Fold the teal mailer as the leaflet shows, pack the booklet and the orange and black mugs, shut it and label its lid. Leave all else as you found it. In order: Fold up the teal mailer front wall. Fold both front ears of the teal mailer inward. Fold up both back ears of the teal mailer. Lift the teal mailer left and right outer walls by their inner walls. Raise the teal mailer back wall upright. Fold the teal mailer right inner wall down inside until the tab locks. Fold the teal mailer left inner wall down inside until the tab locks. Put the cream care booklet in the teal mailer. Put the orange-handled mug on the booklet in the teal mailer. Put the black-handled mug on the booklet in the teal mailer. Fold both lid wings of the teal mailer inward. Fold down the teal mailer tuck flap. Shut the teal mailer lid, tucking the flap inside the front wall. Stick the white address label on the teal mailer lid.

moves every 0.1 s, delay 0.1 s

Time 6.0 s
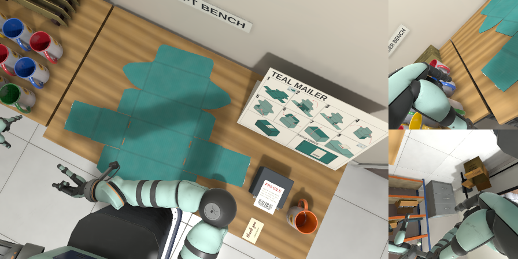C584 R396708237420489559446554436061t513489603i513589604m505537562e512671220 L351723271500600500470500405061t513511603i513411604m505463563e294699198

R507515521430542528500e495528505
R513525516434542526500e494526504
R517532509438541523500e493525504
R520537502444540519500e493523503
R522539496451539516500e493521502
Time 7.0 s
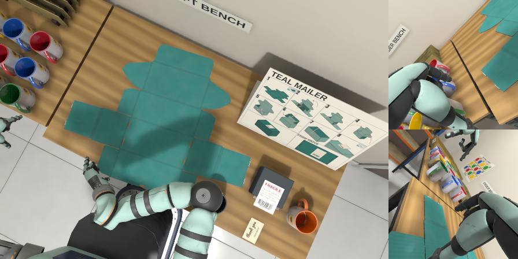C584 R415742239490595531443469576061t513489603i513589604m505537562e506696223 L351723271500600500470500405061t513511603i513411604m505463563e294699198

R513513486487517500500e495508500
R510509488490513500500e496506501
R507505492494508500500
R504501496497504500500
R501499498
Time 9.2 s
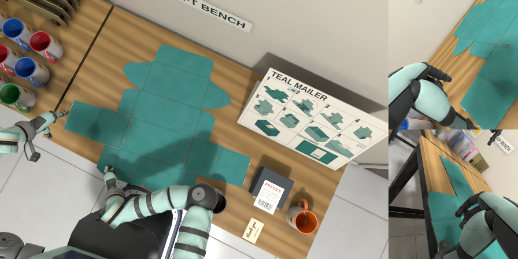C584 R421768233495599514465486593028t513511591i513567591m505537562e503713219 L383737279500600499444499417061t513511603i513411604m505463563e303696222

Rt500502500i501495500m500500499 L536535507501508500500
Rt500502499i500499500m500499500 L530540505501506499500
Rm500500501 L526541504500505499500
Rm500500501 L521536503500504500500
L516528502501503500500
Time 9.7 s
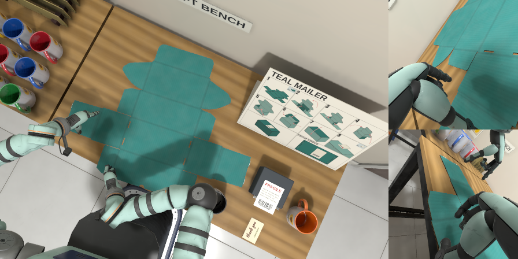C584 R421768233495599513465486593025t513513590i513565591m505536563e503713219 L399758283500600499434499425061t513511603i513411604m505463563e317719232

L509515500
L503504499
hold
hold
hold
hold
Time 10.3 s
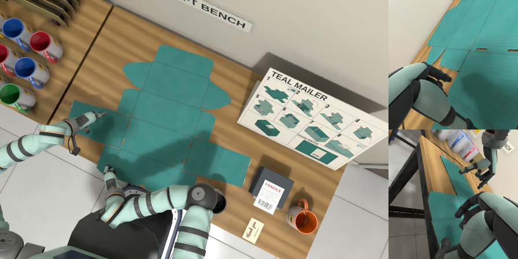C584 R421768233495599513465486593026t513513590i513566591m505536563e503713219 L402764283500600500433500426061t513511603i513411604m505463563e321725232

L501497499
L501496498
hold
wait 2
L499505499500501500500
L498511498
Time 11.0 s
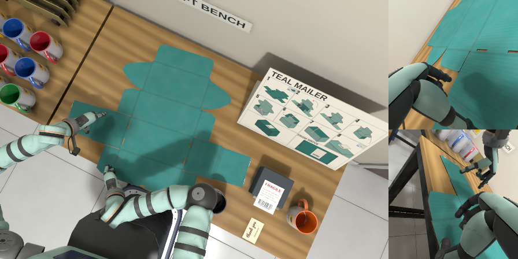C584 R421768233495599513465486593026t513513590i513566591m505537563e503713219 L403763283500600500433500426061t513511603i513411604m505463563e321725232

L498516497
L499518498
L499514499
L500510498
L500510498
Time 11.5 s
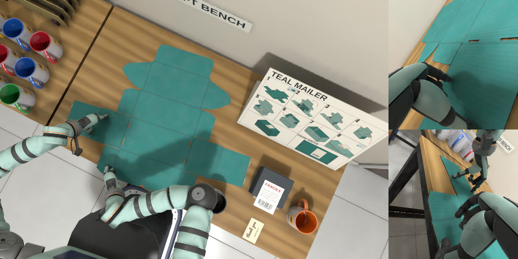C584 R421768232495599513465486593026t513513590i513566591m505536563e503713219 L402771283500600500432500426062t513511603i513411604m505463563e321728230

L499512499
hold
Lt502498501
R500499501
Li501502501
Lt502497501
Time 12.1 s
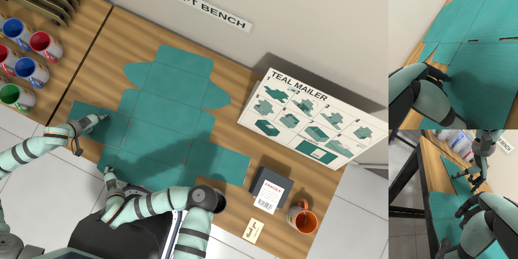C584 R421768232495599513465486593026t513513590i513566591m505536563e503713219 L402771283500600500432500426063t512512603i512410603m505463563e322729230

R498504500 Lt503497501
R497509499 L499510499t503496502
R497511499 L498509499
R498510499 L498508499
R499507499 L499507499t503495502i501502501
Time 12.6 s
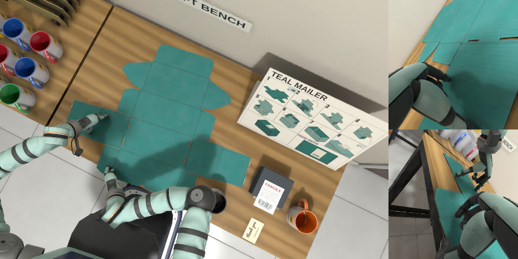C584 R420772232495599513465486593026t513513590i513566591m505537563e502716218 L402771283500600500432500426063t512512603i513410604m505463563e322729230

R499504500
L499506498i501503501
hold
R501499500
hold
Lt503495502
Li501504502
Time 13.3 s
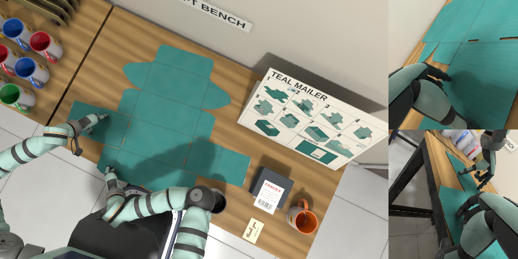C584 R420774232495599513465486593026t513513590i513566591m505537563e502717218 L402771283500600500432500426062t513511603i513410603m505463563e321728230

hold
R500500500 Lt502495502
L500507499i500504502
hold
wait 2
R500499502
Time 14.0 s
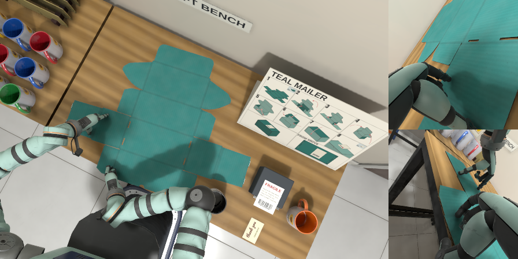C584 R420774232495599514465486593026t513513590i513566591m505537563e502717218 L402771283500600500432500426062t513511603i513410604m505463563e321728230

R501499504 Li500505502
R502499506
R502498506i500500501
R502497506
R502496505t502500500e501493502 Lt503494502
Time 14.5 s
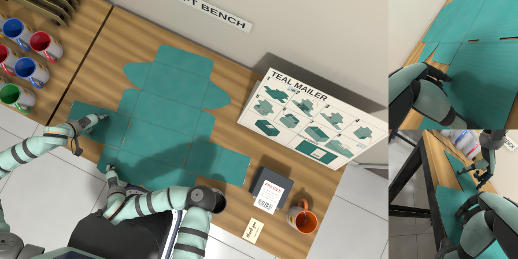C584 R420774234495599513465486593026t513513590i513566591m505537563e502716218 L402771283500600500432500427062t513511603i513411604m505463563e321728230

R502493504e501492503
R501489503i500500499e501492503
R501484504e502490503
R501480506t498502499e503486504 Lt503493502
R502479507t498503499
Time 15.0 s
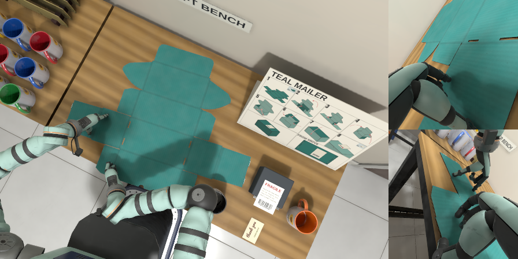C584 R421770235495599513465486593027t516511591i513565591m505537563e503712219 L402771283500600500432500427062t513511603i513411604m505463563e322728230

R502481507
R501488505t497504498 Li501505502
R500494503500501500500
Rt497504498
Rt497504498
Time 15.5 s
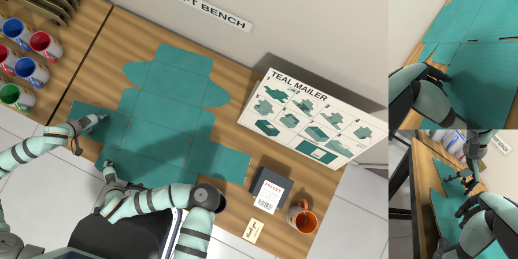C584 R421763237495599513465486593027t515512591i513566591m505537563e504708221 L402771283500600500432500426062t513511603i512411604m505463563e322728230

R500498502 Li502505502
R501491506
R503483511
R505478517
R507476523500501500500 Lt502493502
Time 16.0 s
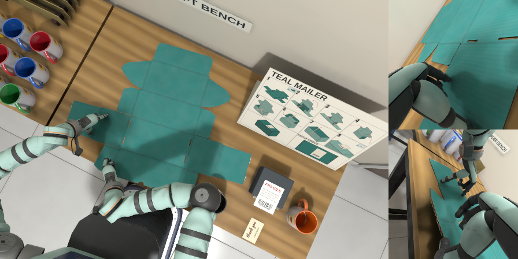C584 R422759239495599513466486593026t514513590i513566591m505537563e505705221 L402771283500600500432500426061t513511603i512411604m505463563e322728230

R508478528498503499500t499503498e506476502
R510483531497505499500e504478502
R511489533497506499500t500503498
R512496535497506499500t501502499
R512500536497506499500t501501499 Li503505502
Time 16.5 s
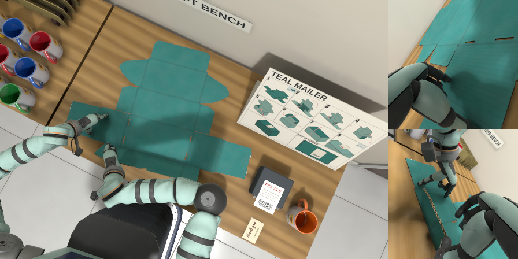C584 R427749253497600509472490595024t514515589i513566591m505537563e508694222 L402771283500600500433500426060t513510603i512411604m505463563e322728230

R512501534496507499500
R512504533496507500500t501499500
R512507531497506500500
R510509525498505499500t500498500
R507509519498504499500 Lt501494502
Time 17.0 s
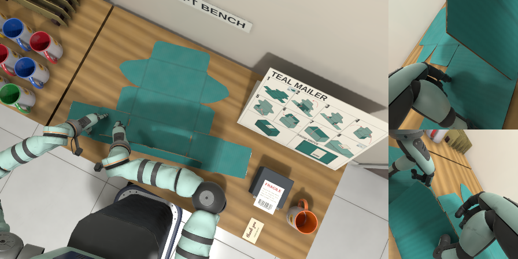C584 R433751271499600502483498599024t517515589i513566591m505537563e507694222 L402771283500600500433500426061t513510603i513411604m505463563e322728230

R504506510t499499500
Rt499499500
Rt499499500 Li502504502
Rt499499500
R501499499t499499500
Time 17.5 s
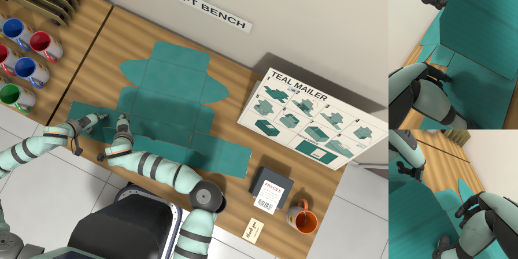C584 R435754276500600500487500599025t517513590i513566591m505537563e505695223 L402771283500600500433500426060t513510603i513412604m505463563e322728230

R499495493 Lt501494501
R496490485
R493487478e501488501
R491485473 Li502503501
R491483470
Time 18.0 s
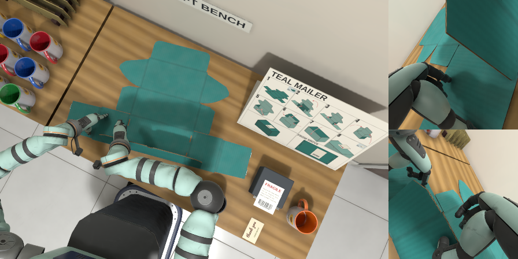C584 R433750269500600500487500599026t516512590i513566591m505537563e506692223 L402771283500600500433500426061t513511603i513412604m505463563e321728230

R491481472 L500507498
R493482477
R495485483 Lt500494501
R497491491t499500500
R499496497t498500500 Li502502501
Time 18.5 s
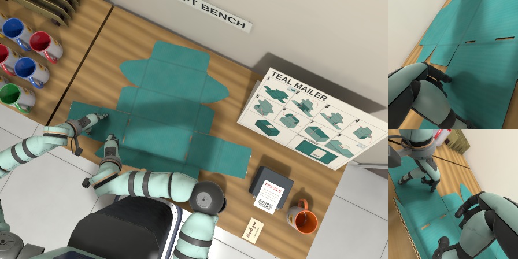C584 R429742257500600500487500599026t516512590i513566591m505537563e505685223 L402771283500600500433500426060t513510603i513412604m505463563e321728230

Lt500495501
Lt500495500
hold
Lt500496500
hold
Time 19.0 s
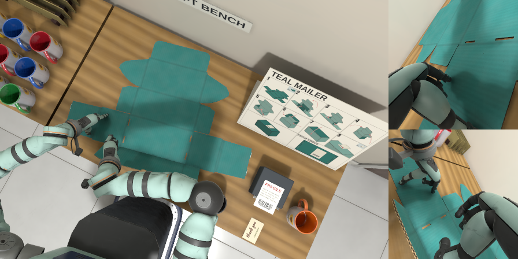C584 R429741256500600500487500599026t514513590i513566591m505537563e505685224 L401771283499600500433500426061t513510602i513411604m505463563e321728230

hold
hold
hold
hold
hold
hold
Li502504501
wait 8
Li502502500
Li502502500
Li502501500
Li502501500
Li502500500
hold
Li502499499
Li502499499
Lt499495501i502499499
Li502499499
Li502498499
Li502498499
Li502498499
Li502498499
Li502498499
Li502497498
hold
Li502497498
Li502497498
hold
hold
hold
hold
hold
hold
Li502497498
Li502497498
Li502497498
Lt500496500i502497498
Li502497498
Li502497498
Li502497498
Li502497498
Lt500495501i502497498
Li502497498
Li502497498
Li502497498
Li502497498
Lt500495501i502497498
Li502497498
Li502497498
Li502497498
Li502497498
Li502497498
Li502497498
Li502497498
Li502497498
Li502497498
Li502497498
Li502497498
R501498500 L501506499i502497498
R501492500e500495498 L501500499i502497498e501497497
R500484499501500500500e499487494 L501490499i502497498e500484497
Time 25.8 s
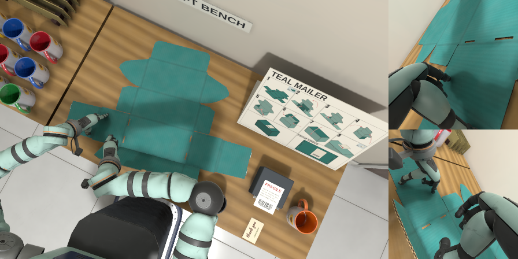C584 R429741256500600500487500599026t514513590i513566591m505537563e505684223 L401771283499600499433499426061t513510602i513409603m505463563e322728230

R500477498e499481492 L501480499t500498501i502497498e500473498
R500476497e499482491 L500475497t500503501i499500500e500470499
R501480497e499486492 L500479497501500500500t500504500i499501500e502473499
R501488499e500494494 L501487499i498501500e503480500
R501497500499500500500e500502497 L501497500t500502500i499501500e502491502
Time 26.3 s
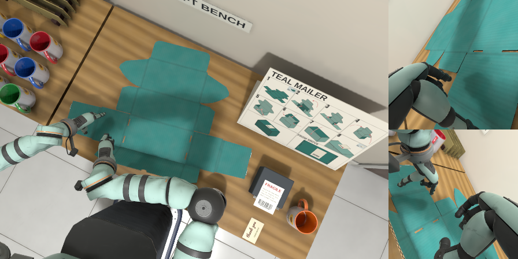C584 R429730256500600501487499599026t514513590i513566591m505537563e505675220 L401761283500600501432501426060t513509603i514411604m505463563e321715229

Le501499502
hold
hold
hold
hold
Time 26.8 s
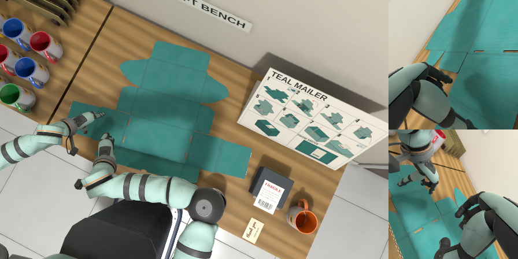C584 R429730257500600500487500599026t514513590i513566591m505537563e505675219 L402762283500600500432500426060t513511603i513414605m505463563e321713229

hold
hold
hold
hold
hold
hold
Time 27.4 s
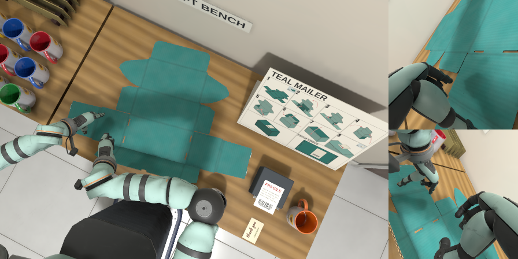C584 R429730256501600500487500599026t514513590i513566591m505537563e505675219 L402762283500600501432500426060t513511603i513414605m505463563e321713229

hold
R514501497499499502500 L499490495497497497500t500492501i500504500
R530503495497497505500 L497480492495494494500t500488497i500510493
R543505492495496507500 L497472489493492491500t500485492i500511491
R551506491494495508500 L496469486492490489500t500487488i500508489
R554507489495496509500 L497472481492489488500t500489489i500507489
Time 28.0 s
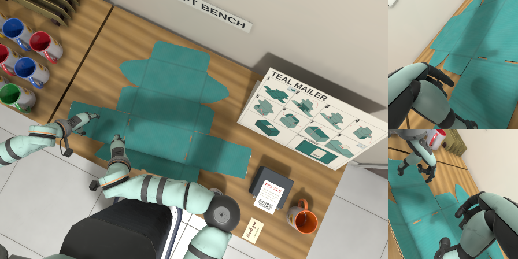C584 R440732255494600496483503598026t514513590i513566591m505537563e518678213 L400755280509599494438500421042t513499602i513426602m505463563e318709228

R553508486496498510500 L498479476492489488500t500497499i500501500m500500499
R550510482497502511500 L500489469492490487500t500490499i501511498m500500498
R548512478498506511500 L502497463492491486500t500498498i500502498m500501500
R545513474500510512500 L504502459493491486500t500500496i500501495
R542513471502513512500 L505505459493491486500t500502497i500498497m500500501
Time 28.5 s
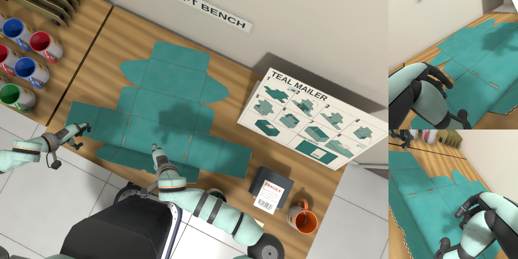C584 R467738246475596489482506598026t514513590i513566591m505537563e544684187 L401746265534592484456501410024t513486593i514436594m505463562e308706219

R539514470502514512500 L505506463494493488500t500500499i500500499e494522466
R537514471502514512500 L504505472496495491500e497519471
R536514471503514512500 L502502485497497495500
R535513472503513511500 L500500495499499498500
R530511476502511509500
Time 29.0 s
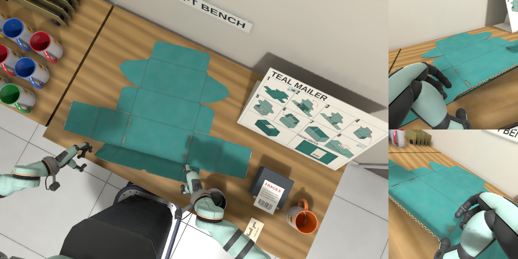C584 R486744233454589502505501600026t514513590i513566591m505537563e556685154 L403748249553583481467500406026t513487591i513434591m505463563e305714203

R523509482501509508500 L500499500
R512505490
R503501496500502501500
hold
hold
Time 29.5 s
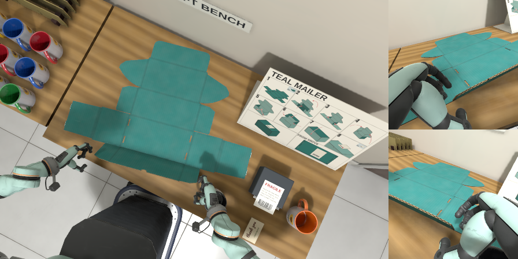C584 R498749223444582512521500598026t514513590i513566591m505537563e556683140 L404748249554582481467500406026t513487591i513434591m505463563e305714203

hold
hold
R499498499
R498498499 L499499499
hold
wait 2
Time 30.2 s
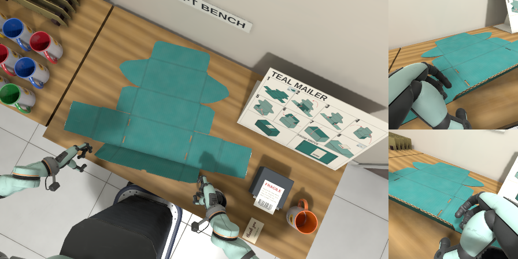C584 R498749223444582512521500598026t514513590i513566591m505537563e556683140 L403748249554582481467500406026t513487591i513434591m505463563e305714203

R499502504500497500500t500504500i501495500 L504504500500499500500t501495500i501505500
R498506509500495500500 L508509501
R495508510 L510511503500499500500i500505500
R494509508500499500500t500502500i500495500 L510510504i500505500
R494508506t500502500i500495500 L509508503i500505500
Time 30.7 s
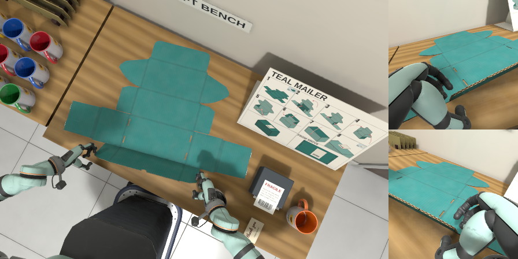C584 R496752227443582510516500599020t514516590i514561591m505537563e556685144 L407753250554582481468500405019t514483591i514439591m505463563e308719203

R495506505 L507505501t500499500i501505500
R496503503t500503500i500495500 L504503501t500497500i501505500
R497501501t500504500i500496500 L502501501t500496500i500505500
R499500500i500495500 L501500500t500496500i500505500
R499500500t501504500i501495500 L500500499t500496499i500505500
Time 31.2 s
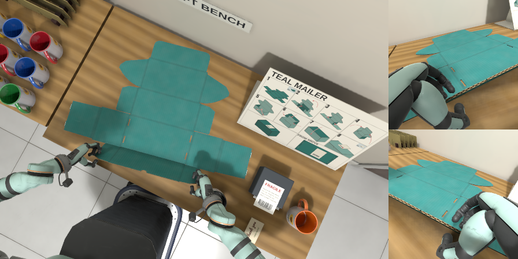C584 R494755229443582509516500599013t514520590i515554591m505537563e556690147 L410755251554582482468500405012t514479591i515447591m505463562e312723204

R499500500t501504500i501495500 L500500499t501496500i501505500
Rt501504500i501495500 Li501505500
R499499500t500504500i500495500 L501499500t500497500i500505500
R499500500t500504500i500495500 L501500500t500496500i500505500
R499500500t500504500i500495500 Li501505500
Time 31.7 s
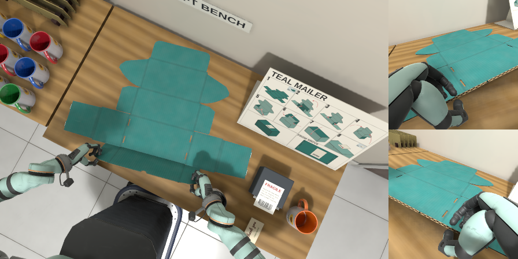C584 R494756230443582510516500599004t515525590i516547592m505536563e555691148 L410756251554582482468500405003t515474591i515453592m505463562e312724204

Rt500504500i501496500 Lt500501500i500501500
Rt500501499i500498499m500500499 Lt501495497i501504497m500500499
Rt501507496i501494495m500500498 Lt501490494i501509494m500500497
Rt501512493i502489492m500500497 L500499499t502486492i503512492
Rt502513493i503489492 Lm500500497
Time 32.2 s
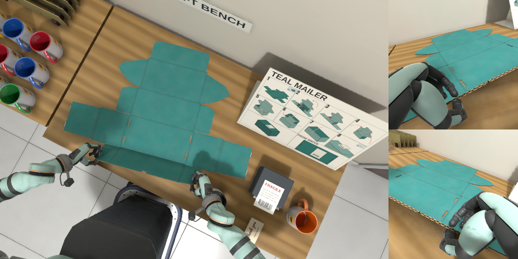C584 R494756230443582510516500599001t514527590i516544591m505537562e555692148 L411756251554582482468500405000t515473590i518457591m505463561e312724204

Rt502514493i503488493m500500497 Lt502486493i501511493m500500497
hold
Rm500500497 Li502511494m500500497
R500499500 L499499500500499500500
R500497503500505500500 L500497504500495500500
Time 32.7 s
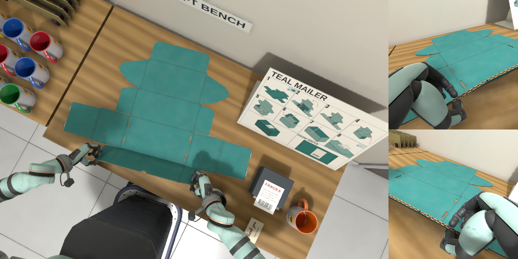C584 R494756230443582510516499599000t514528590i516543591m505537558e555692148 L411756251554582482468500405000t514473590i516457591m505463557e312724204

R501495507500510500500m500500497 L502495509499490500500m500500498
R502493513499514500500e497514502 L505494513499486501500
R502493516497517501500e496515508 L506493515497483501500
R501494516493516501500m500500498e496510515 L507495515493484503500m500499498
R499496515488514502500e497503523 L508496513488487504500
